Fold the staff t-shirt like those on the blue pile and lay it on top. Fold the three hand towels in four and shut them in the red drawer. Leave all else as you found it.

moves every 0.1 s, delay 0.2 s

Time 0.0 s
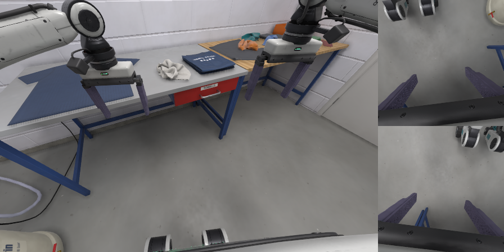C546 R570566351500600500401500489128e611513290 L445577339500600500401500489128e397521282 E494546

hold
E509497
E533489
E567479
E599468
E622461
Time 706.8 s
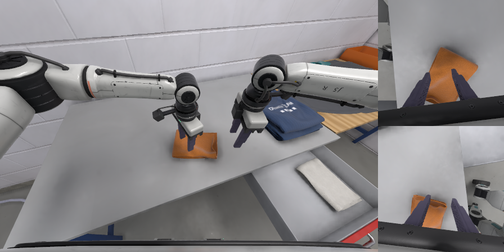C548 R544601326501600507501507400055e611531289 L497611327499600508451493587056e427530303 E500548

R477512497503501500500 L490504496502514502500
R480512498503501501500 L491504498503515501500
R483513499503501501500e489514507 L493504498503515501500e490497497
R486514499502501500500e491539504 L494504499503514501500
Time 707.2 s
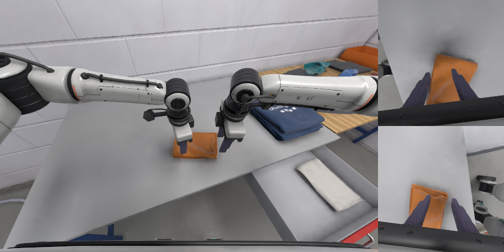C548 R532606324501599511499511401055e603533294 L492612326499599511472489595056e421530302 E500548

R491515499502501500500e492554499 L496505499502514501500
R495516500503502500500e495547495 L498505500502514501500
R497518501503502500500e496531495 L499510500502511501500
R499522501503501500500e499520495 L499517501503505501500
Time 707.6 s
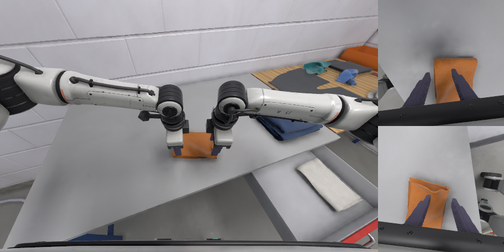C548 R526611323501599515497515401055e598548296 L490614325501599516495484599056e418529301 E500548

R500524502503500500500e500515495 L500522501
R500524502 L501524502502500500500
R500520502501500500500 L500522502
R500515501501500500500 L500517501
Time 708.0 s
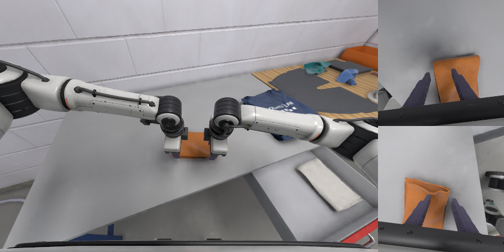C548 R525621324501598519495519402055e597558294 L489621325501598519505481598056e418532301 E500548

R500509500501499500500 L500510501501500499500
R500504500
hold
hold
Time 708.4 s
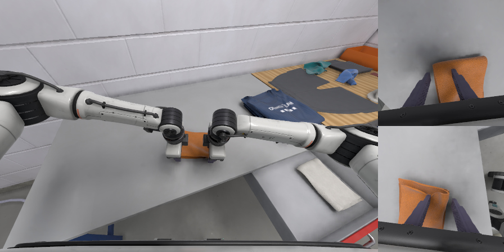C548 R525628324501598520496520402055e597562293 L489628326501598521505479598056e419537301 E500548

L500500500
R500501500 L500501500
R500502500 L500503501
L500504501
L500504501
